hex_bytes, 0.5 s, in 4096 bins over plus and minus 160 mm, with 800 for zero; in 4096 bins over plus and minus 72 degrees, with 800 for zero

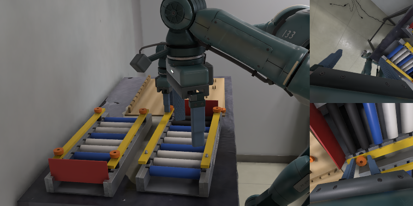R 23 493 1288, 0 100 0, -37 0 -93, 36. L 44 280 630, 1 100 0, -19 0 98, 110. Base. Camera 590, -2 35 94, 100 6 0

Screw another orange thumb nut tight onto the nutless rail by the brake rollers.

8038057FB808805376ACE800800800800800800000800800800
